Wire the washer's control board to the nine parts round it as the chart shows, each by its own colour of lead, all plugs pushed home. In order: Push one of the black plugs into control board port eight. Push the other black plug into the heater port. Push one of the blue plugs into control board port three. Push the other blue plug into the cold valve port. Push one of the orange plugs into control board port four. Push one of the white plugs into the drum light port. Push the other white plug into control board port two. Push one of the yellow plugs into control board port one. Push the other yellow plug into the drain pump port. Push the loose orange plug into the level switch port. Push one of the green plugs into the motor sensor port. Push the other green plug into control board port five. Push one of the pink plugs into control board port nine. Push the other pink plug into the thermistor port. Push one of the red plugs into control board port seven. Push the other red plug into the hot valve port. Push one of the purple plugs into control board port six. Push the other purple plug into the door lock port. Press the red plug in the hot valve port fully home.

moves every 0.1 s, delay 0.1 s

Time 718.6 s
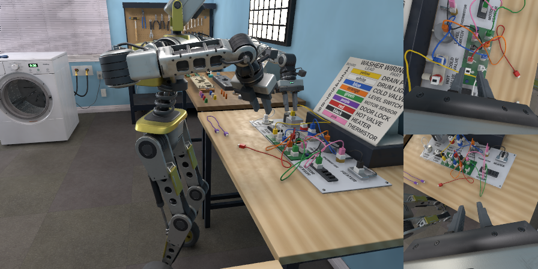C523 R545565443538581544575500434028e452530415 L597591538509591459402501481028e560538624

L494454533496500500500e482484534
L492464545496500499500
L490473552496501499500
L490480556495501500500
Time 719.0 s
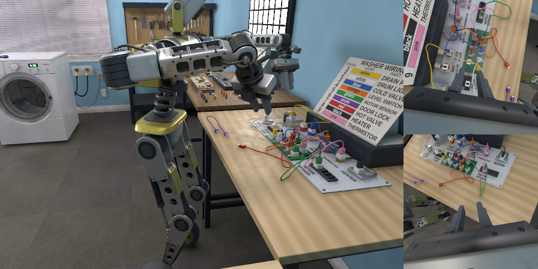C523 R545565443538581544575500434028e452531415 L594573554510588454402501481028e553530639

L490487558495500500500
L490491558496500500500
L489493557496501500500
L491494551495501499500
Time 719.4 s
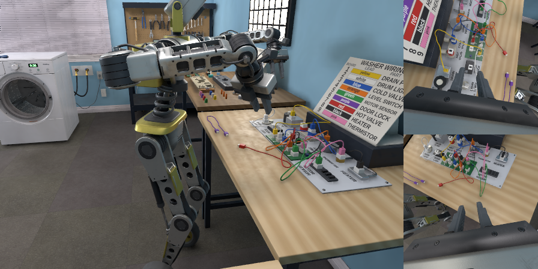C523 R545565443538581544575500434028e453531415 L589567580510585448402500481028e535532657

L492496543495500499500
L496498525497500500500
L499499508
hold
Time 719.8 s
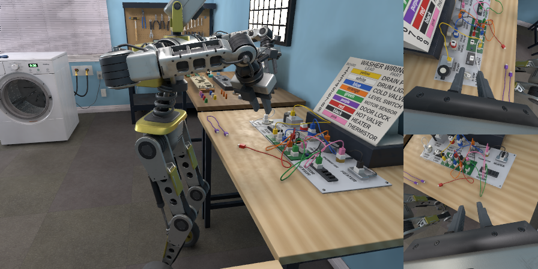C523 R545565443538581544575500434028e453531415 L586565595511581443402500482028e521534665

hold
B500500501
B500500508
B501500521
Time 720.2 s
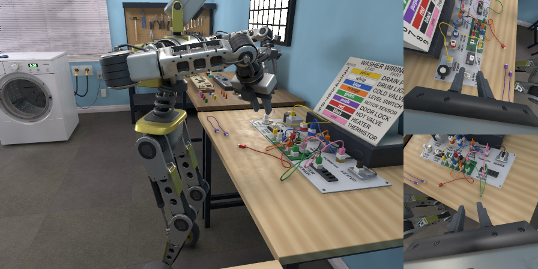C523 R545565443538581544576500434028e453531415 L586565595511581443402500481028e521534665

B502500536
R501500501 L500501501 B502500549
R501500501 B502500559
L499500501 B503500567
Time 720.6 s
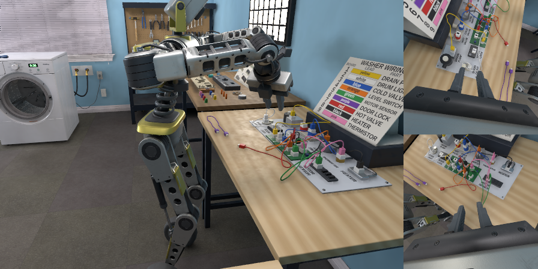C523 R558565454533581548583500444028e466531415 L580565609518581445405500469028e509534670

R500500501 B503500571
R501500501 B503500571
L500500500 B503500567
B503501561
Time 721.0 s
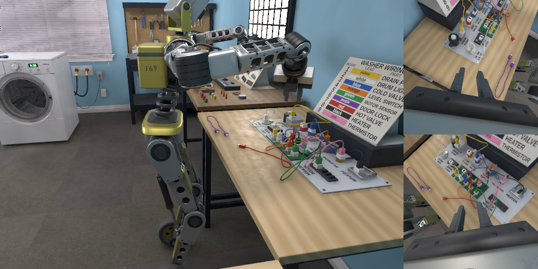C523 R577565476521581554593500463028e496530418 L565565632529581450414500450028e483534676

B502501552
R500500499 B501500540
B501500525
R499500498 B501500511
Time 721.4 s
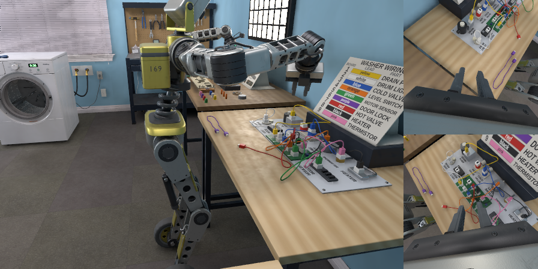C523 R587565493513581557597500477028e517530425 L552565646536581455422500438028e462534677

L502500499
R500500499
hold
hold
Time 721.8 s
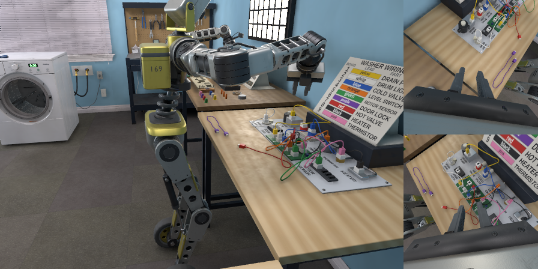C523 R587565493513581557598500478028e519531425 L552565646537581455422500437028e461534677

hold
R498502502500506510500
R494504504500513520500
R489506507499517526500
R485509509498519529500
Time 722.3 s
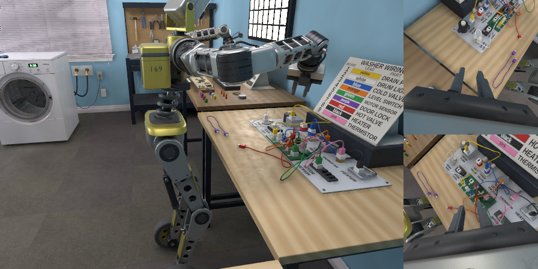C523 R586566494506583556594514469028e522529426 L552565646537581455422500437028e461534677

R481512512497519530500
R478514514495520530500
R476516515493520530500
R475517516492520530500e513494508
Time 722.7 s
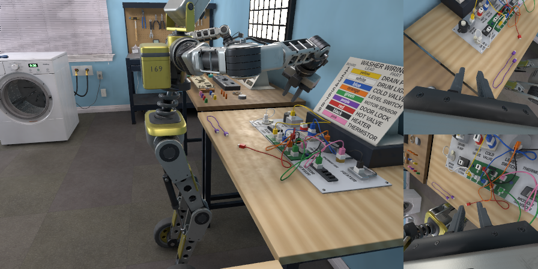C523 R578571499484583553566549443028e527527429 L552565646537581455422500437028e461534677

R474518517491519529500e512492508
R473519517489519528500e513499508
R473520517487518528500e515504509
R474521516487517528500
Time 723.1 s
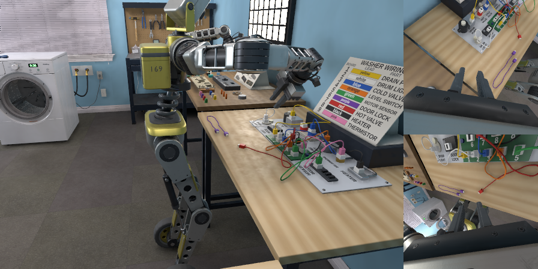C523 R567579506463579549521558421028e533525433 L552565646537581455422500437028e461534677

R475523516486517527500e517506512
R476526515484517527500e518510513
R479529513483516526500e519516514
R482533511483514525500e520517517
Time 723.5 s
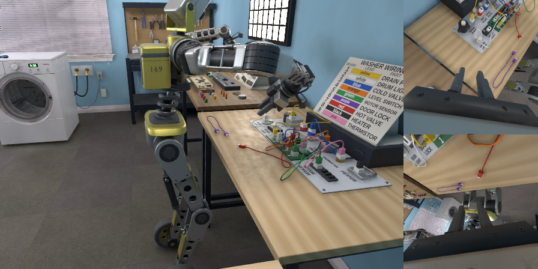C523 R555589513443570544477538410028e541528438 L552565646537581455422500437028e461534677

R486540509483512522500e520522519 Le500502501
R491545506485510518500
R495544503492506510500
R498540501498502503500e506524510
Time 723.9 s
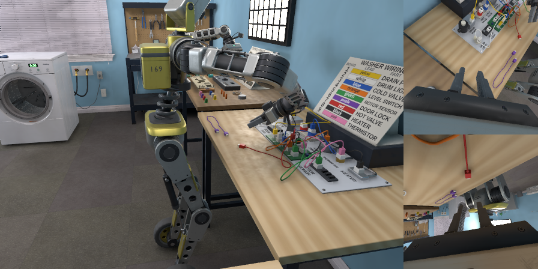C523 R549606518429559540453503412028e549538447 L552565646537581455422500437028e461534677

R500524500500500500500e501517504
R500508499e499506500
Re499499499
R500500500
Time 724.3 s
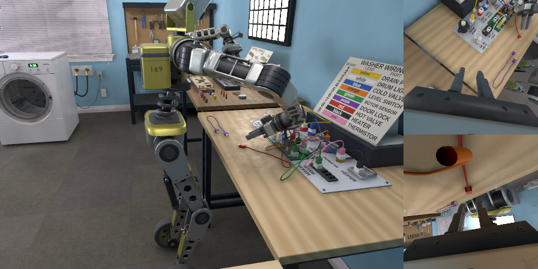C523 R548617518428557540452500412028e551545449 L552565646537581455422500437028e461534677

hold
R499502501
R493511504500504500500
R488521506500507500500
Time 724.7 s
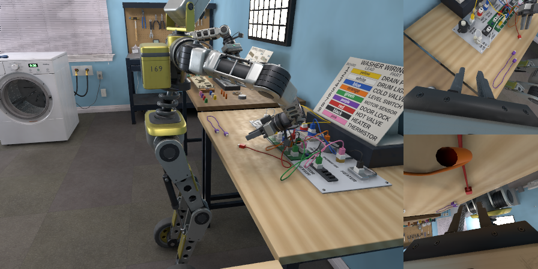C523 R548617518428557539452500412028e551545450 L552565646537581455422500437028e461534677

R488524506500506500500
R491520505
R495513503
R498507502
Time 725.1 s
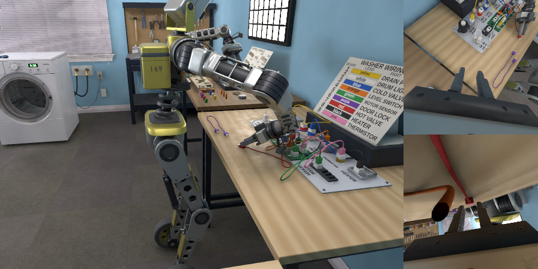C523 R544627520431557545445500416028e550550449 L552565646537581455422500437028e461534677

hold
hold
R501500500500500499472
hold
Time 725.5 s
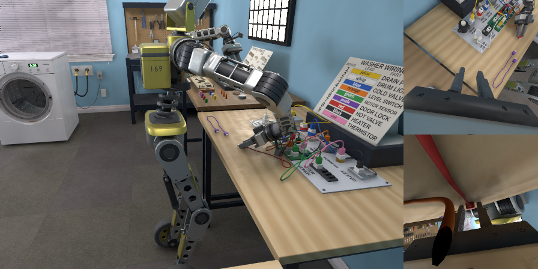C523 R543628521431557545445500416028e550551450 L552565646537581455422500437028e461534677

hold
hold
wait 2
R500481500
R500461500
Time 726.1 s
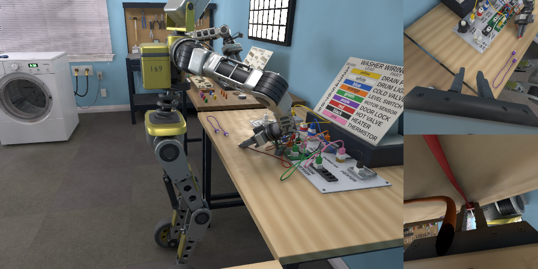C523 R543628521432558545445500416017e550551450 L552565646537581455422500437028e461534677

R501450500503497497500e492475485
R503445501507495494500e490475485
R507443504510492490500e489478486
R511445506513489486500e491482490
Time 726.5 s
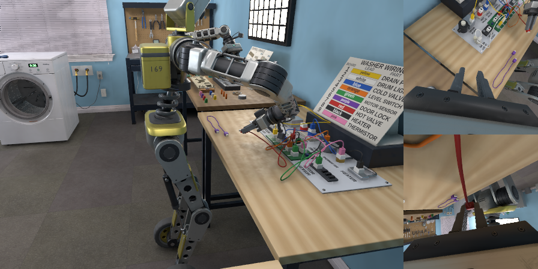C523 R544608521433559545448507415017e546541443 L552565646537581455422500437028e461534677

R518452509516486482500e497485496
R526460512519483479500e504488504
R533468515519482477500
R538475517518481476500
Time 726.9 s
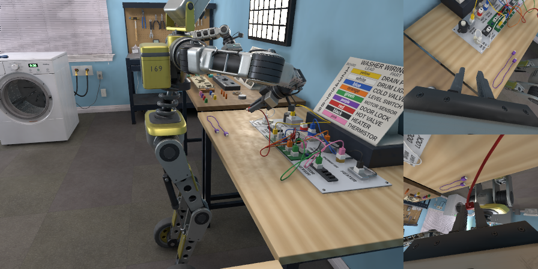C523 R552587525441565547473539412017e544534441 L552565646537581455422500437028e461534677

R541482519518481476500
R543488520517481476500
R545492521516480475500e518499523
R546495521515480475500e519498527
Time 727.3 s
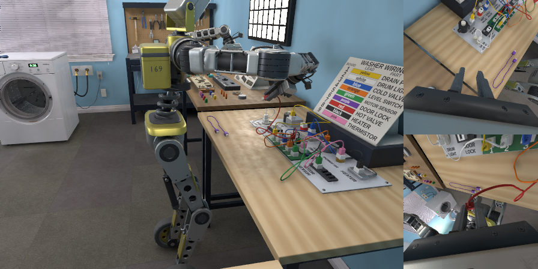C523 R569578533451572550517564425017e551533449 L552565646537581455422500437028e461534677

R546498521513480475500
R546500521512479474500
R546503521512479474500
R546507520511479474500
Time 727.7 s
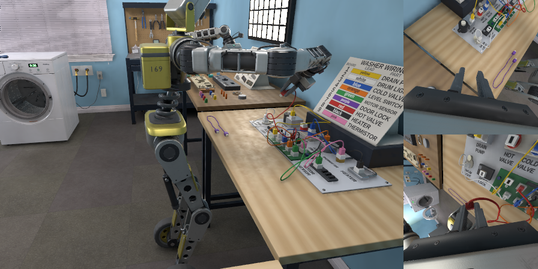C523 R589576542463577552561562451017e559533462 L552565646537581455422500437028e461534677

R544511520510478473500e512505532
R542516519509477472500e510505532
R538523516508477472500
R533531514507478473500
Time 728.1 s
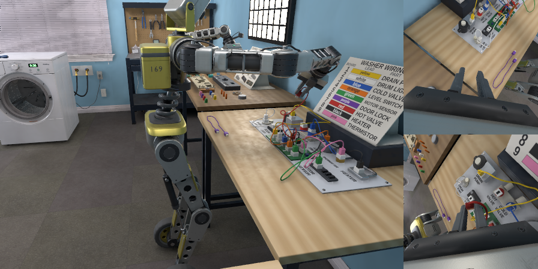C523 R609581551476580555592536487017e565536476 L552565646537581455422500437028e461534677

R524542510506481477500
R515551506503485482500
R508551503501492490500
R503544501501498496500
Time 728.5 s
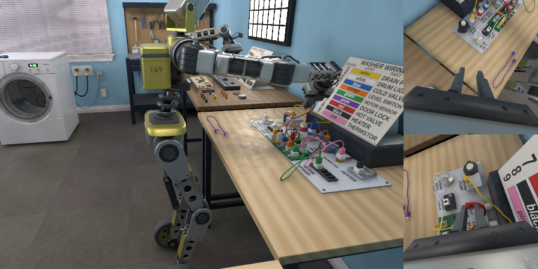C523 R619598556487582556598503517017e566546486 L552565646537581455422500437028e461534677

R501526500e498510505
R500509499
hold
hold
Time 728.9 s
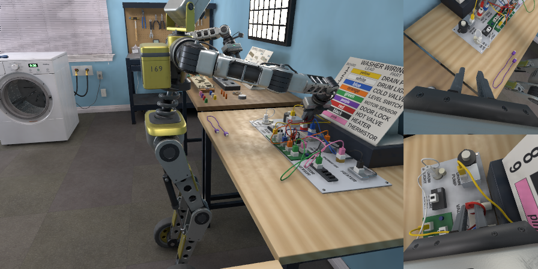C523 R620610556489581557598500519017e565551489 L552565646537581455422500437028e461534677

hold
hold
R500499500
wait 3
R500502500
R500505501
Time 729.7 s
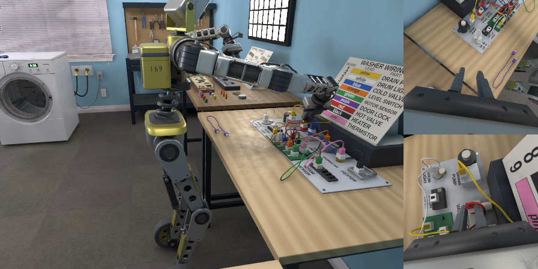C523 R620610556489582557598500519017e565551488 L552565646537581455422500437028e461534677

R499506501
R500506500
R500507500499500500500
R499510502
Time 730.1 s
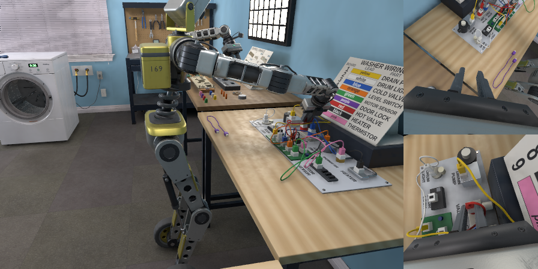C523 R620612556489581557598500519017e565552489 L552565646537581455422500437028e461534677

R499513503498500500500
R499516504497500500500
R499517504
R499516503
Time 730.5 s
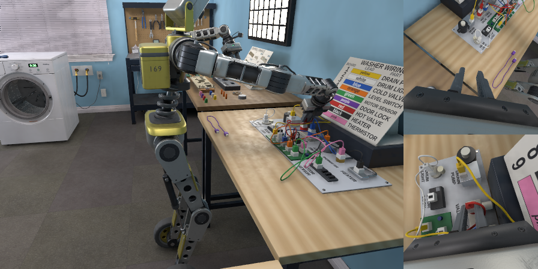C523 R620612556490582556598500519017e565552491 L551565646537581455422500437028e461534677

R499511501499500500500
R500507500500500500500
R500506500500500501500
R500505500
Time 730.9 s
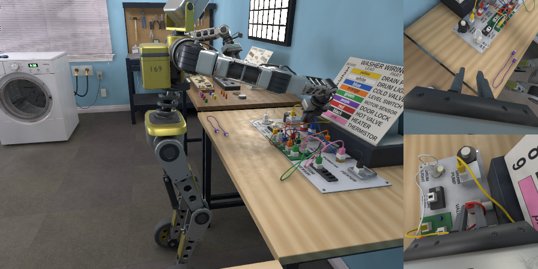C523 R620612556489582557598499520017e565553490 L551565646537581455422500437028e461534677

hold
hold
R500502500
R500498500
R501495499
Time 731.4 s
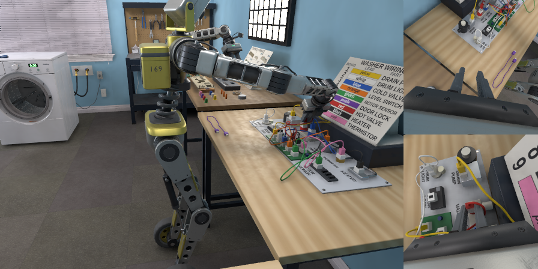C523 R620612556489582557598500519017e565553490 L551565646537581455422500437028e461534677

R501492499
hold
hold
R500500500
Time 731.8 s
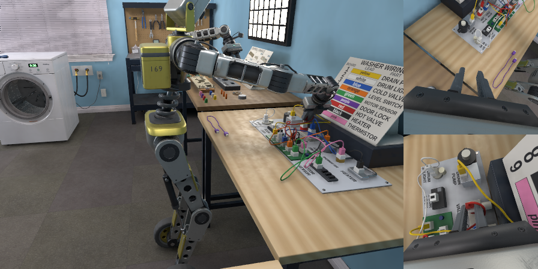C523 R620610556489582556598500519017e565551489 L552565646537581455422500437028e461534677

hold
hold
R499503500
R499505500501500500500
R500506500
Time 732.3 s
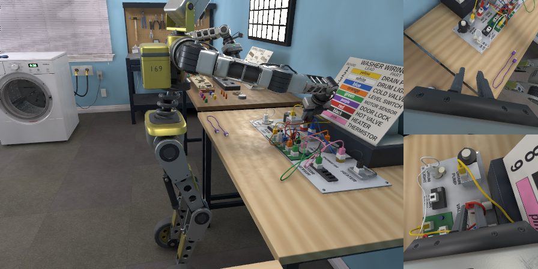C523 R620611556489582556598500519017e565552489 L552565646537581455422500437028e461534677

R500506500
R499507501499500500500
R499509501
R499512502498500500500
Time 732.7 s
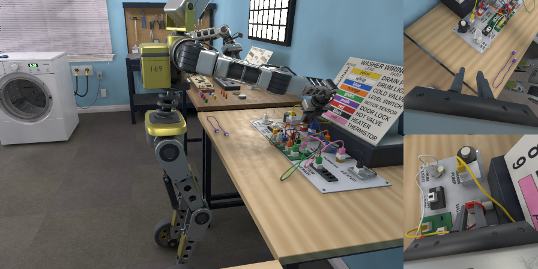C523 R620612556489582557598500519017e565553489 L551565646537581455422500437028e461534677

R499514503497500500500
R499514503
R499511503499500500500
R499504501500500500500
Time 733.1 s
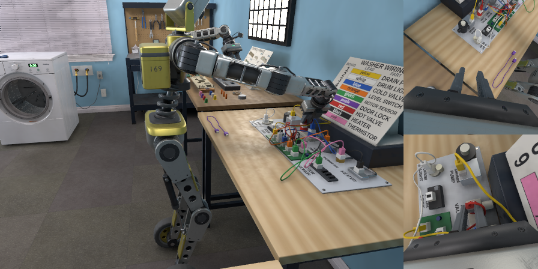C523 R620614556489583555598500519017e565553491 L551565646537581455422500437028e461534677

R500499499501500500500
R500498499
R500498500501500500500
hold
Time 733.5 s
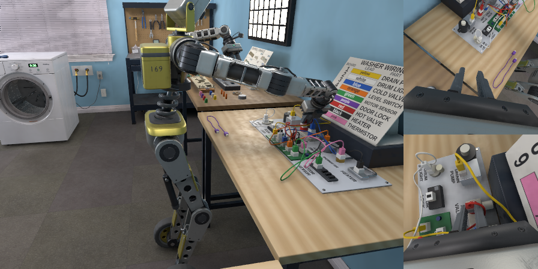C523 R620614556489582556598500519017e565554489 L552565646537581455422500437028e461534677

hold
R500498500500499500511
hold
hold
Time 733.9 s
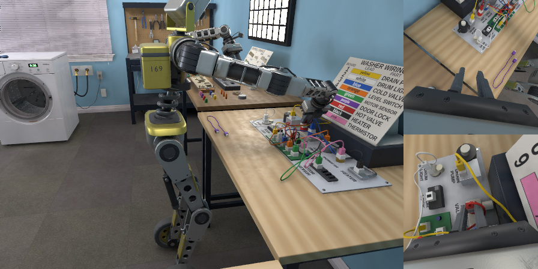C523 R620614556489582557598500520027e565554490 L552565646537581455422500437028e461534677

hold
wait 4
R500501499
R500502499
hold
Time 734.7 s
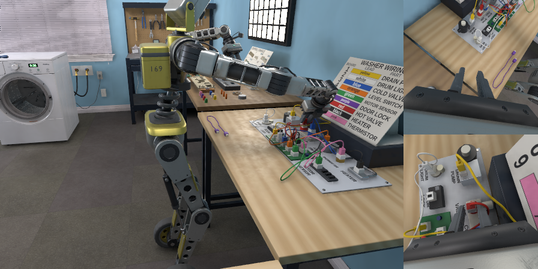C523 R620614556489582557598500520028e565554490 L552565646537581455422500437028e461534677

hold
hold
R502489493489500498500e504481499 L499502495495490507500
R503478485477500496500 L497504490490480514500
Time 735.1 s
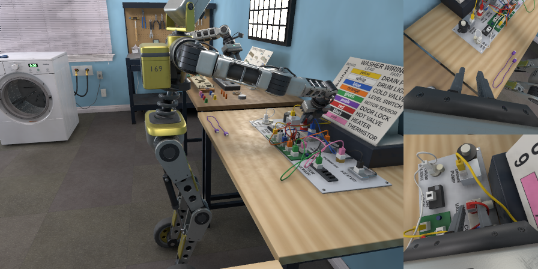C523 R620614555489583555598500520028e565554490 L552565646537581455424498435028e461534677

R503475484473501495500 L495505484489473520500
R503476487475501495500 L494507479490470523500
R503462491485501496500 L494509475493469525500
R500446493496502498500 L493510473494468526500
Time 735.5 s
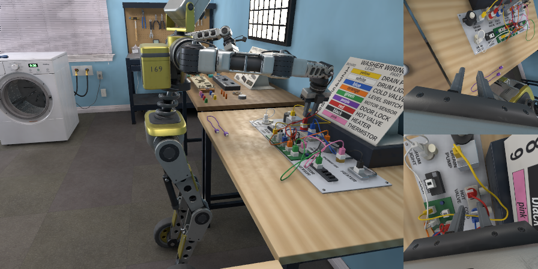C523 R621603550496598522598500519027e567541493 L549568638530585456461468413028e463534677

R494441488503505499500e498469473 L492510471496468526500
R488447481506507499500e492472457 L491511470497469526500
R481458469508508499500e486481443 L491511468497470526500
R475469459509508500500e478489435 L490512466497470527500
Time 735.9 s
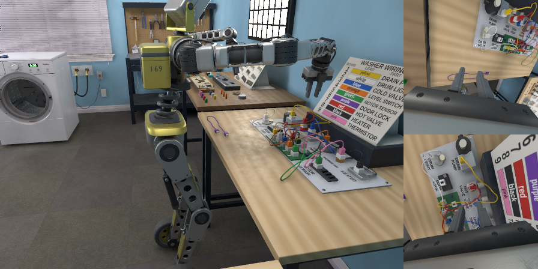C523 R617579543501596527599496511028e566528481 L546573626514591461519459411028e472533677

R471478453509508500500 L490513463497471526500e529495495
R469485452509508500500 L489514461496472526500e527497495
R468489451509508501500 L488516458495473524500
R469492450509508501500 L487518454493474522500
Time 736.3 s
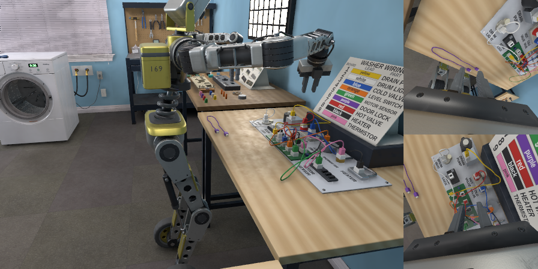C523 R605570522506592539600495497028e553525453 L541579609495591458568472433028e485532676

R469493450510508501500 L486520451490476518500
R469495451510508501500 L485521449488477514500
R473496457510508502500 L486522450486478508500
R478497465510508502500 L487523451484479503500e499517499
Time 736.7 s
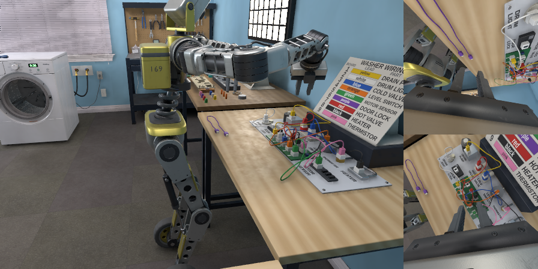C523 R592567501511585551599497484028e532530432 L535588587491581442592485465028e492537673

R487499480507505501500 L488526454483479501500e498520499
R495500493 L488528457484478501500e502523496
L490531462485477507500e505530493
L491535469486479512500
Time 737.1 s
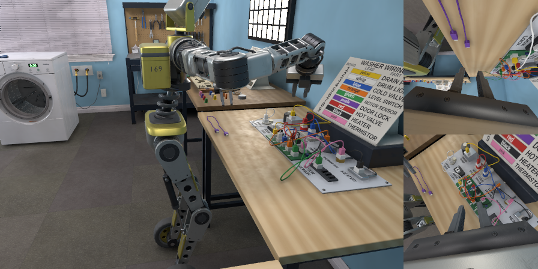C523 R587566493513581557598500478028e519533425 L530600567510565425599485500028e493546672

L494540481490485511500
L497540492495492506500e494532491
L500526498499497502500e494520495
Le497507498
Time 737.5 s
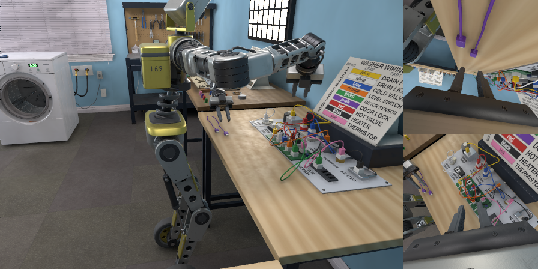C523 R587566493513581557598500478028e519533425 L528616560516557420598500519028e494561668

L501501501500500500500
hold
hold
L501511492
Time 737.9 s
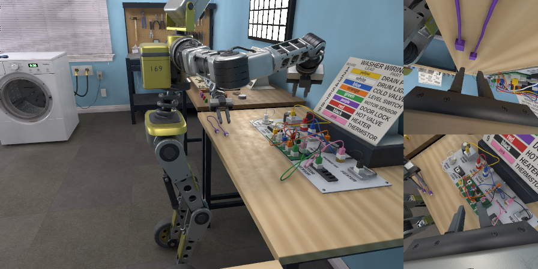C523 R587566493513581557598500478028e519533425 L528617560516557419598500520028e493563667

L503522484e501529486
L503524485e497531485
L502520490e495523488
L501513495
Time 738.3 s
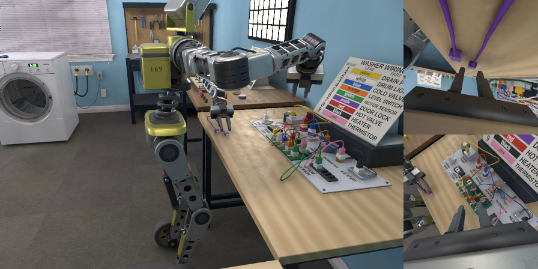C523 R587566493513581557598500478028e519533425 L529625554516557419598500519028e493572663

L501507498
L500503500
L500501500
hold
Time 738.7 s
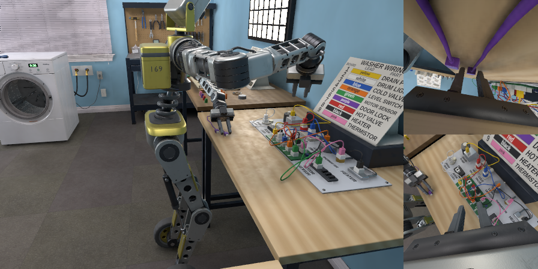C523 R587566493513581557598500478028e519533425 L529628553516557419598500519028e493575661

L500500500501500500472
hold
L500500500500500500500
hold
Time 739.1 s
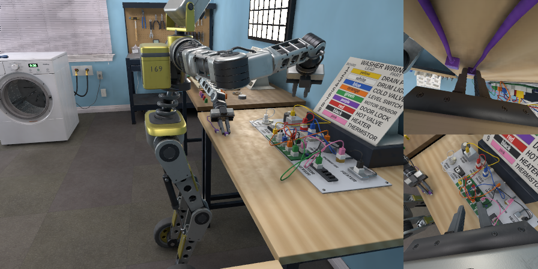C523 R587566493513581557598500478028e519533425 L529628553516558420598500520017e493575660

hold
hold
L500480500500501499500
L501460500501502497500
R500500500 L505451499504508489500
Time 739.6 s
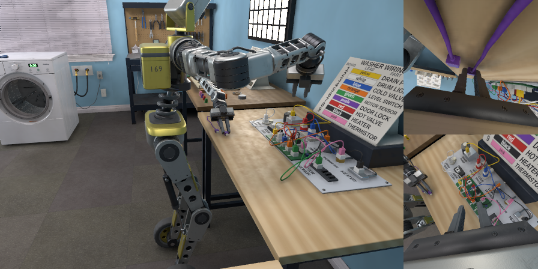C523 R587566493513581557598500478028e519533425 L529625553516557420598500519017e493574661

L509450498507516480500e521475505
L515455497509521474500e530470501
L521464496509524471500e532470496
L527474495510526470500e532472492
